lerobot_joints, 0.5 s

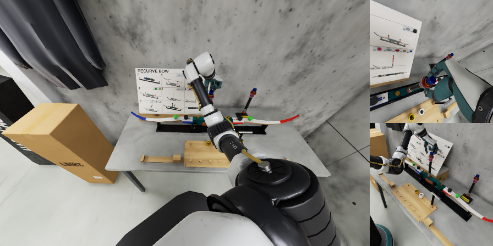R joints 43 29 84 -12 -110 55, 499 -525 348, 0 0 -100, 20 -98 0, 34, tips 16 24 124, 24 70 125, 7 77 126, -10 40 66, -21 39 59. Torso joints 442. Base. Head -34 47. Camera 63 -50 756, 56 -38 -74, -57 -82 0
{"j1.pos": 42.6, "j2.pos": 29.4, "j3.pos": 83.9, "j4.pos": -11.6, "j5.pos": -110.3, "j6.pos": 55.3, "grip.pos": 36, "thumb_x.pos": 15.7, "thumb_y.pos": 24.4, "thumb_z.pos": 124.1, "index_x.pos": 23.6, "index_y.pos": 70.1, "index_z.pos": 125.4, "middle_x.pos": 7.3, "middle_y.pos": 77.2, "middle_z.pos": 126.4, "ring_x.pos": -9.7, "ring_y.pos": 40.1, "ring_z.pos": 66.4, "little_x.pos": -21.2, "little_y.pos": 39.5, "little_z.pos": 59.3, "t1.pos": 441.7, "forward.pos": 0.0, "left.pos": 0.0, "turn_left.pos": 0.0, "pan.pos": -34.4, "tilt.pos": 47.0}

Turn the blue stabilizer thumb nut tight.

{"j1.pos": 45.2, "j2.pos": 31.1, "j3.pos": 77.6, "j4.pos": -9.5, "j5.pos": -105.4, "j6.pos": 52.6, "grip.pos": 31, "thumb_x.pos": 15.4, "thumb_y.pos": 24.1, "thumb_z.pos": 124.0, "index_x.pos": 23.6, "index_y.pos": 69.7, "index_z.pos": 125.9, "middle_x.pos": 6.3, "middle_y.pos": 69.9, "middle_z.pos": 125.9, "ring_x.pos": -9.8, "ring_y.pos": 40.1, "ring_z.pos": 66.7, "little_x.pos": -21.0, "little_y.pos": 39.5, "little_z.pos": 59.3, "t1.pos": 441.7, "forward.pos": -0.5, "left.pos": 0.1, "turn_left.pos": 0.0, "pan.pos": -34.4, "tilt.pos": 47.0}
